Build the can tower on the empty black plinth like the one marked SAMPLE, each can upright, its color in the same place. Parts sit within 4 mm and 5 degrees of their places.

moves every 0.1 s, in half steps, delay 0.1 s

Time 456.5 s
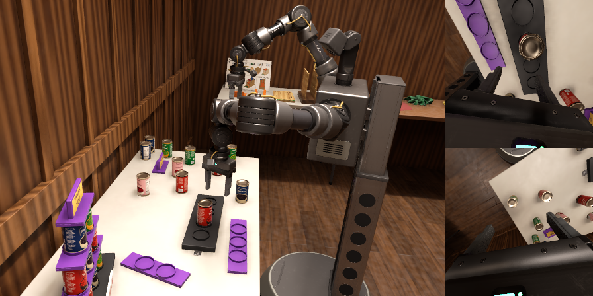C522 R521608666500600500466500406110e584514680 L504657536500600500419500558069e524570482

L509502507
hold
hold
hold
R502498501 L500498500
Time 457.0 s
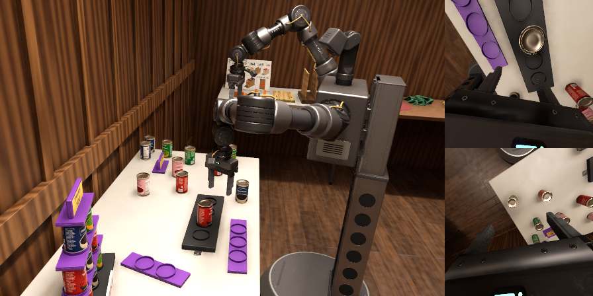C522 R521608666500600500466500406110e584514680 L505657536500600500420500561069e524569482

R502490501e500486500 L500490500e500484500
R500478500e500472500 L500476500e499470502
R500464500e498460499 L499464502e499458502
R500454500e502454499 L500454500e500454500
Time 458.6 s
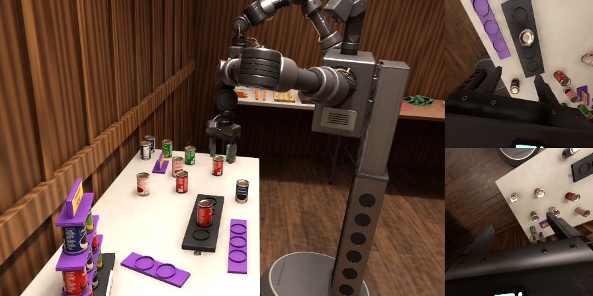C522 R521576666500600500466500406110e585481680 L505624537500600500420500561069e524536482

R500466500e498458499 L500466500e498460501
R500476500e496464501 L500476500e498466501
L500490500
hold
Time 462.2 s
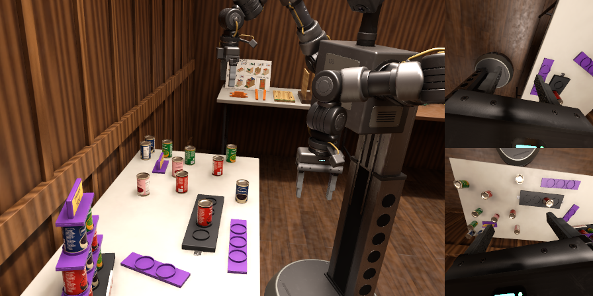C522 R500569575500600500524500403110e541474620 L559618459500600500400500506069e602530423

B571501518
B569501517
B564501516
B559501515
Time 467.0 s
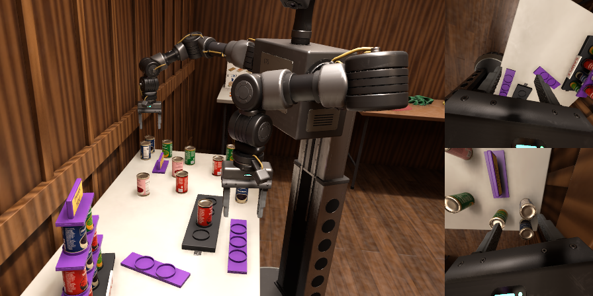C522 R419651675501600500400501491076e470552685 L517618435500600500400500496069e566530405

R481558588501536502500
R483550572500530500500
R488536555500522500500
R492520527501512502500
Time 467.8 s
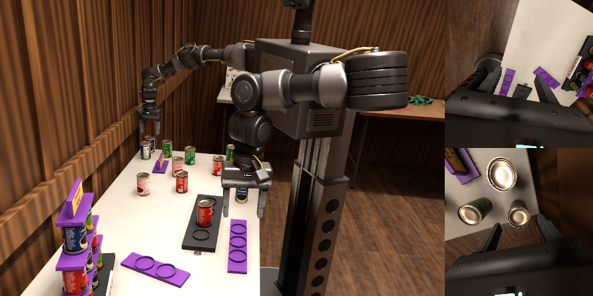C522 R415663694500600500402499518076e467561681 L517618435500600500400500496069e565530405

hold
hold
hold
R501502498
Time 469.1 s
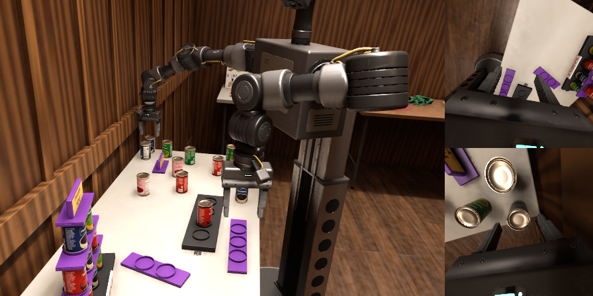C522 R415669693500600500402500518076e465565678 L517618435500600500400500496069e565530405

R500552500500502500500
R499538502500504500460
R500520500500502500460
R500510500500496500460
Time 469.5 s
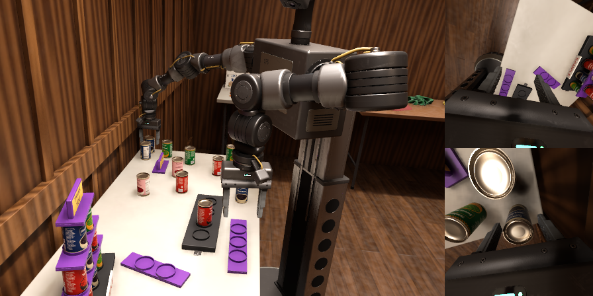C522 R415678693500600500402500520064e464572674 L517618435500600500400500496069e565530405

R500504500500496500460
R500504500500498500490
R500504500500500500490
R500500500500500500490
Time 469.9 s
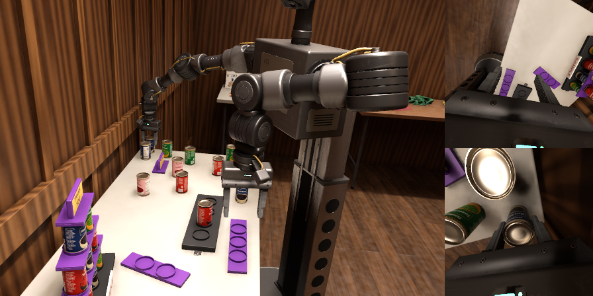C522 R415678693500600500402500518051e464572674 L517618435500600500400500496069e565530405

R502478501
R502448501
R502416499
R505398491
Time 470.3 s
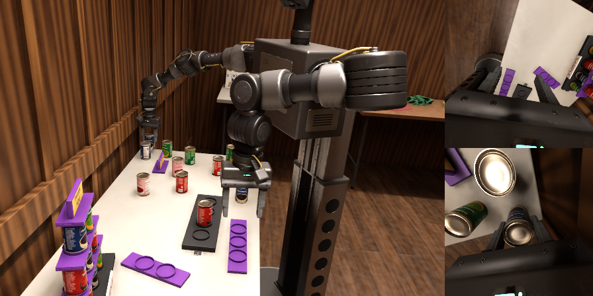C522 R415669693500600500402500518051e466564679 L516618435500600500400500496069e565530405

R515396471
R528410448
R540436424
R547462409
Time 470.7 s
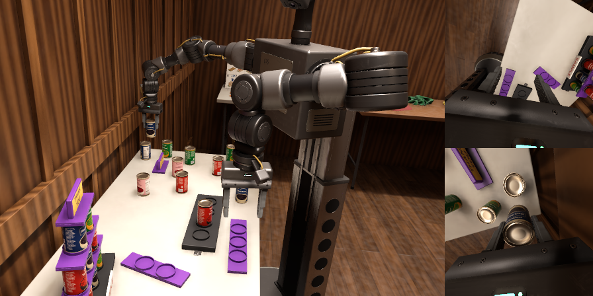C522 R420651684500600501402500518051e474552689 L517618435500600500400500496069e565530405

R551482400
R553494396e512490508
R553502395e498492499
R553504396e490498493
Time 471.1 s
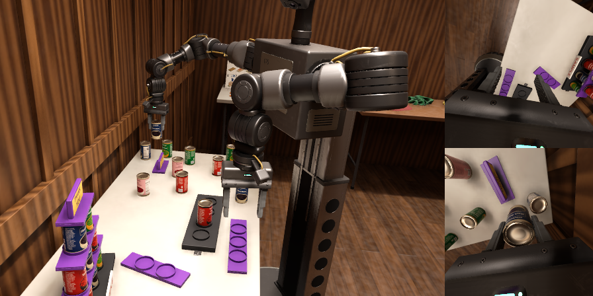C522 R430649664500600501402500518051e476550691 L517618435500600500400500496069e565530405

R553506396e482500484
R555506397e474498476
R553506396
R553506396
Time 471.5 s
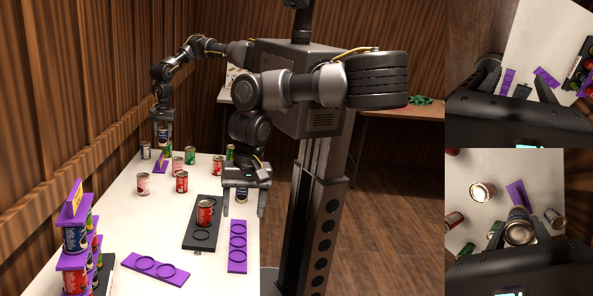C522 R442650643500600501402500518051e471550686 L517618435500600500400500496069e565530405

R553506396
R552504398
R554504399e443502430
R555504397e438500418
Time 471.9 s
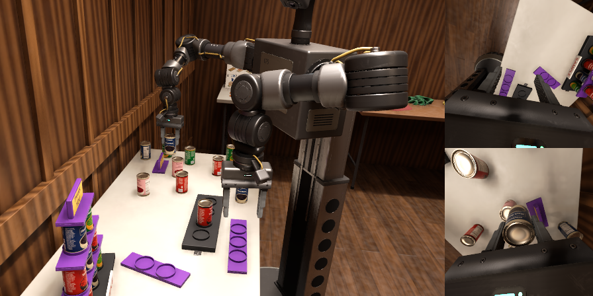C522 R453650622500600501402500518051e461552674 L517618435500600500400500496069e565530405

R552506398
R554506399
R552504398
R555504397
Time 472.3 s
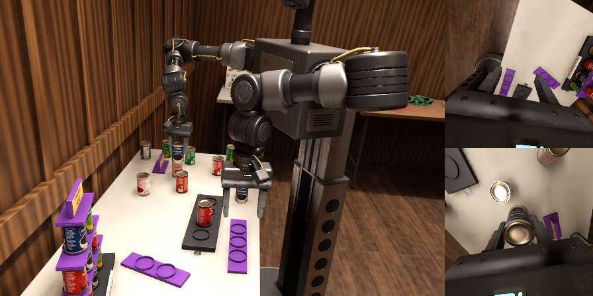C522 R464651602500600501402500517051e449554653 L517618435500600500400500496069e565530405

R553506396e459508368
R554506399e471510363
R553504396e480508359
R555504397e490508360
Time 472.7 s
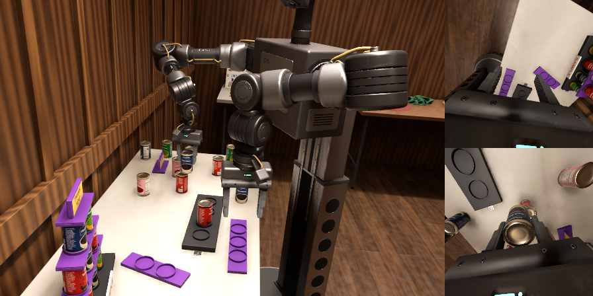C522 R475652581500600501402500518051e443557625 L517618435500600500400500496069e565530405

R552504398
R553508401
R554514399
R551522400
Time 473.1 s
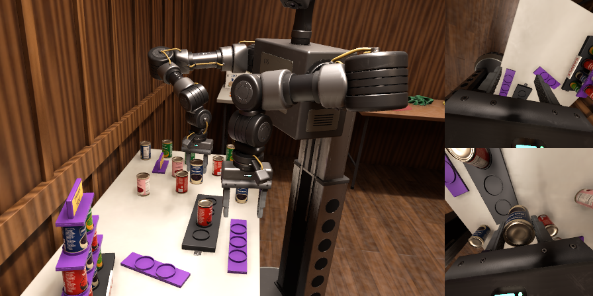C522 R486654560500600501402500518051e446560597 L517618435500600500400500496069e565530405

R547538409
R541556422
R527566449
R511562476
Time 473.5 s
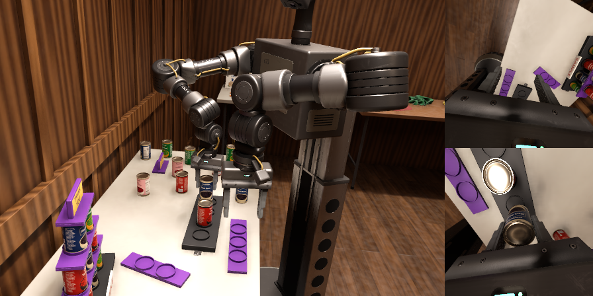C522 R494664544500600501402500518051e453570580 L517618435500600500400500496069e565530405

R502544494
R500522500e502508499
hold
hold
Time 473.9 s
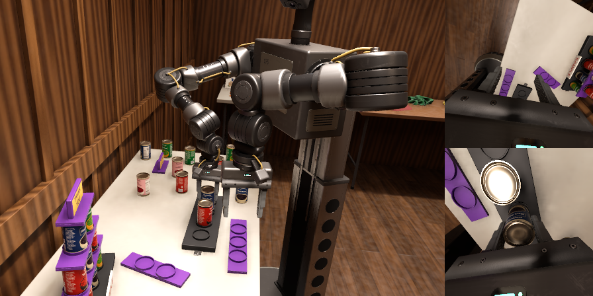C522 R495670544500600500402500518051e454574580 L517618435500600500400500496069e565530405

hold
hold
hold
R499502502
hold
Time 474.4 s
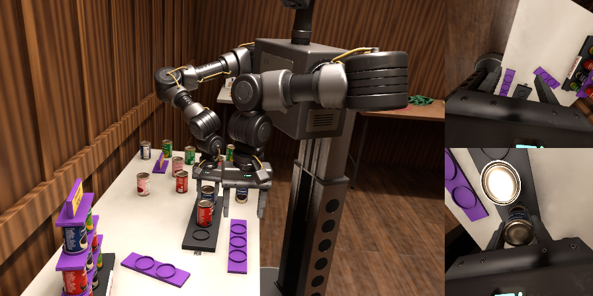C522 R495669544500600500402500518051e454574580 L517618435500600500400500496069e565530405

R499502502
R499502502
hold
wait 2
R502506501
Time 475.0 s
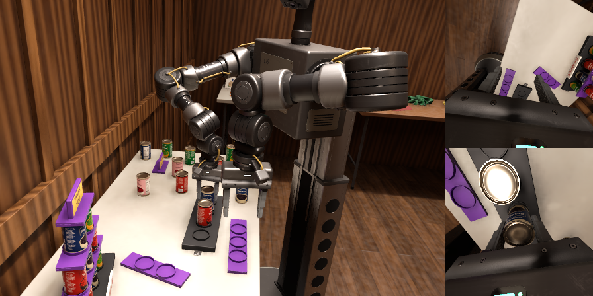C522 R495670544500600500402500518051e454574580 L517618435500600500400500496069e565530405

R502514501
R502520501
R500522500
R499516502
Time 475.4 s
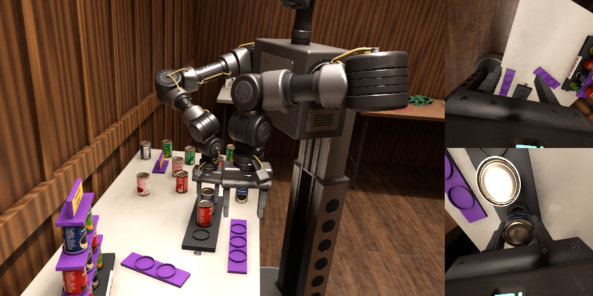C522 R495673544500600500402500518051e455577580 L517618435500600500400500496069e565530405

hold
hold
R499506502500500500518
hold
hold
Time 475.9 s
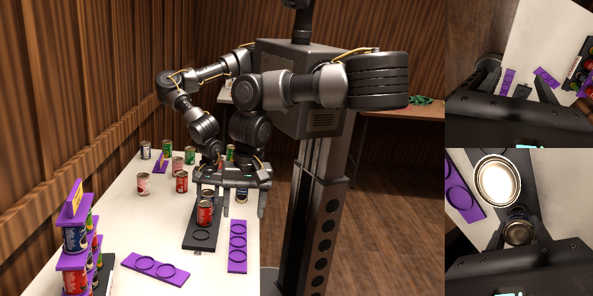C522 R495673544500600500402500518053e455577580 L517618435500600500400500496069e565530405

hold
hold
hold
R502484501
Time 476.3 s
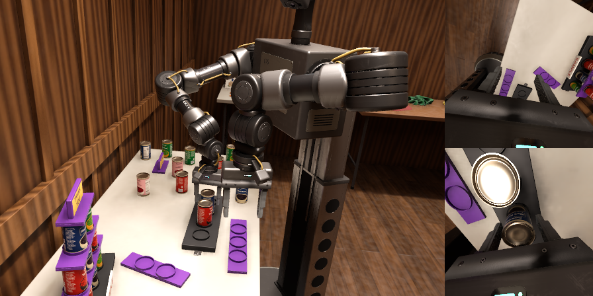C522 R495674544500600500402500518069e455577580 L517618435500600500400500496069e565530405

R500450500
R495426517
R491424547
R485442581500500500507
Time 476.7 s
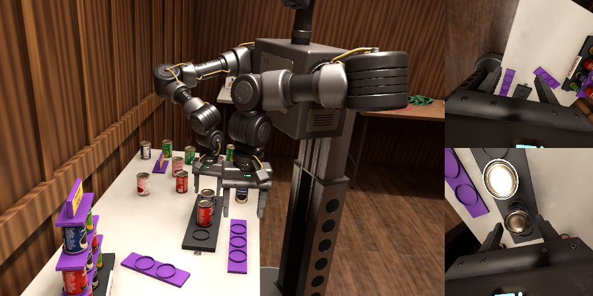C522 R494661548500600500402500518069e451568583 L517618435500600500400500496069e565530405

R480468605
R477490616
R477502618e476492614
R477508616
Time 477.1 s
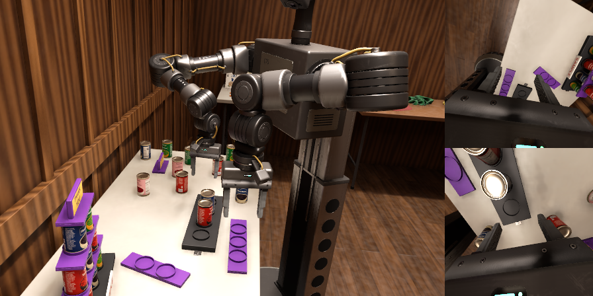C522 R489657570500600500402500518076e445564603 L517618435500600500400500496069e565530405

R478510614
R479512617
R477510616
R477512616
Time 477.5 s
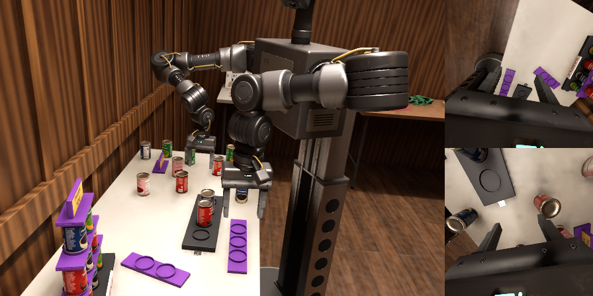C522 R484658593500600500402500518076e445565633 L517618435500600500400500496069e566530405

R478512614e544492665
R477510616e563486666
R478508614e578482658
R480510615e592482651
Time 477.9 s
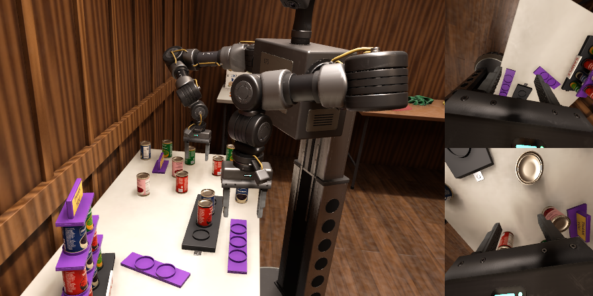C522 R479660617500600500402500518076e457563667 L517618435500600500400500496069e565530405

R479512617e604482638
R477512618e609480619
R475510616e608478602
R476510614
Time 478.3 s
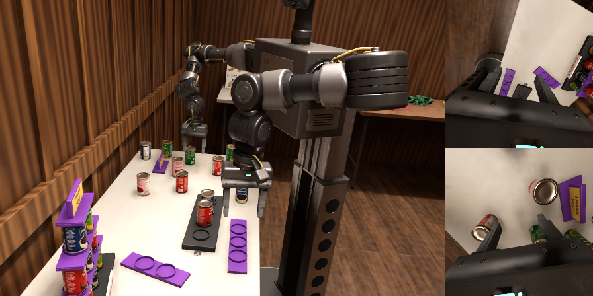C522 R474662641500600500402500518076e478559692 L517618435500600500400500496069e565530405

R479510610
R483508597
R486508579
R489506551
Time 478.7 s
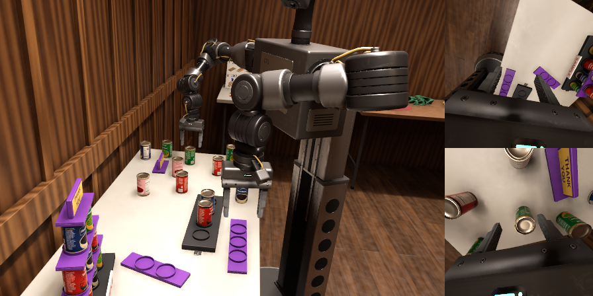C522 R470663660500600500402500518076e494557703 L517618435500600500400500496069e565530405

hold
R499502504
hold
R500502500
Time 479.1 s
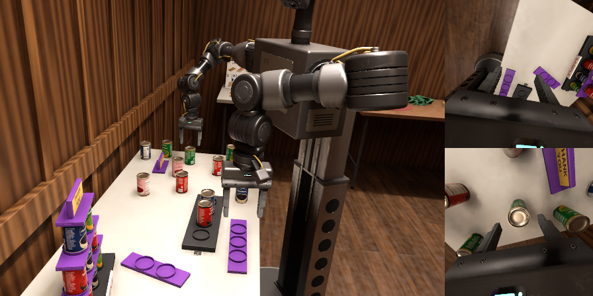C522 R470664663500600500402500518076e496556704 L517618435500600500400500496069e565530405

R500504500
R500520500
R501540498
R499556498
R498562499
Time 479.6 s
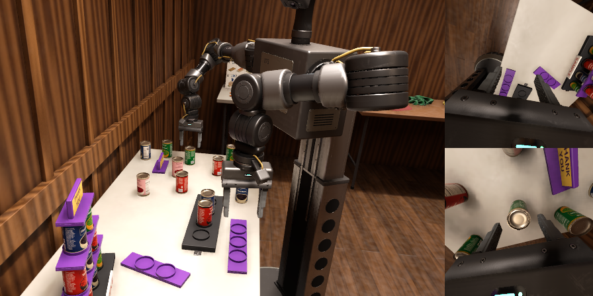C522 R470669663500600500402500518076e492558702 L517618435500600500400500496069e565530405

R499552502500502500500
R501538502499504502460
R500522500499502502460
R500510500500498500460
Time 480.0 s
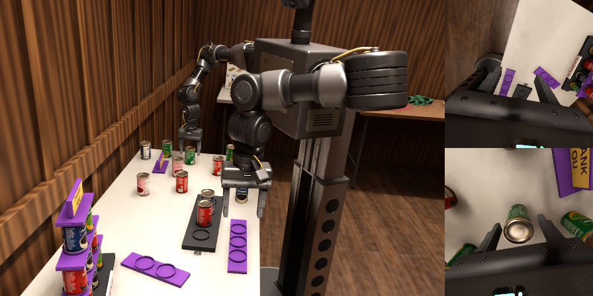C522 R470678663500600500402500519071e488561699 L517618435500600500400500496069e565530405

R501502498500496500460
R500502500500498500460
R500502500500500500490
R501500498500500500490
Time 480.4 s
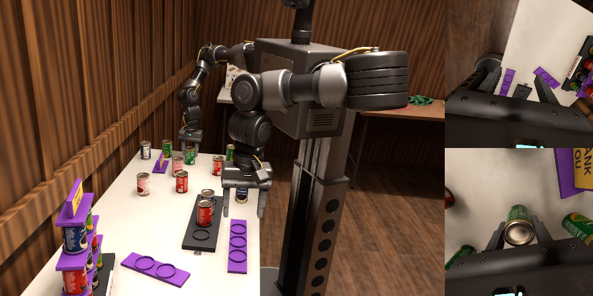C522 R470679663500600500402500518052e488562699 L517618435500600500400500496069e565530405

R504488485500500500490
R509476463
R518476430
R525482405
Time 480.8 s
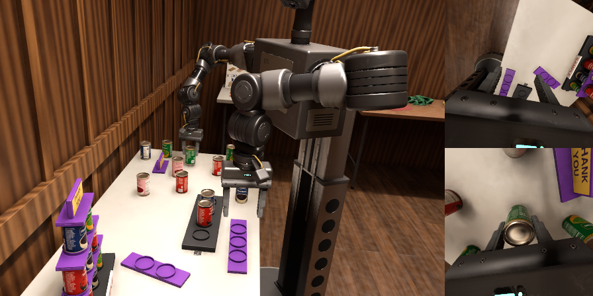C522 R472675656500600500402500518052e486562698 L517618436500600500400500496069e565530405

R527488391
R528490387
R529492385
R529490385
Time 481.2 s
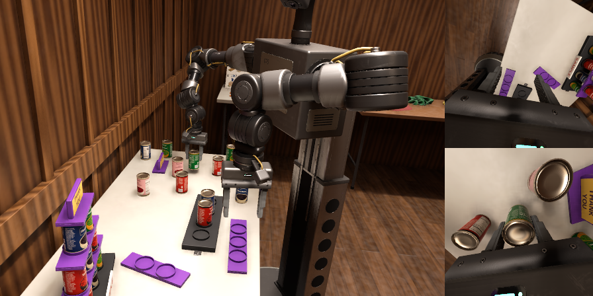C522 R477673634500600500402500518052e471568685 L517618435500600500400500496069e565530405

R529490385
R530492388
R529492385e418524350
R529490385
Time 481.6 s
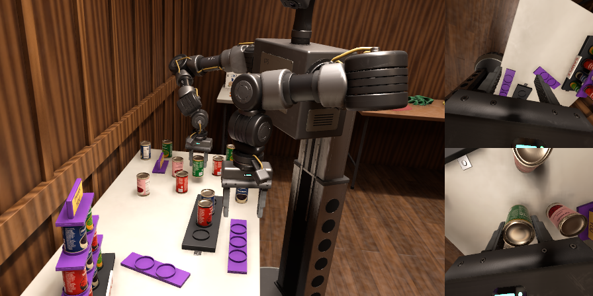C522 R484671611500600500402500518052e455575659 L517618435500600500400500496069e565530405

R528490387
R530492388
R530492388
R530492388e489498341
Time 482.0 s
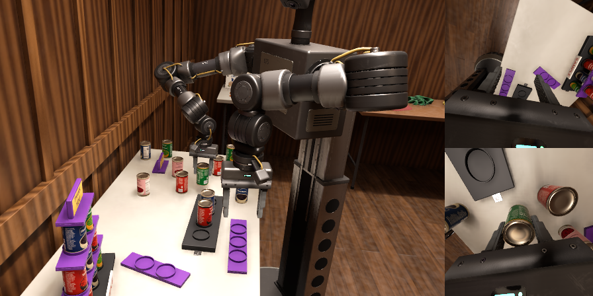C522 R490669588500600500402500517052e447578625 L517618435500600500400500496069e565530405

R528492387e502490347
R527494393e510474355
R523502411e514478387
R516510436
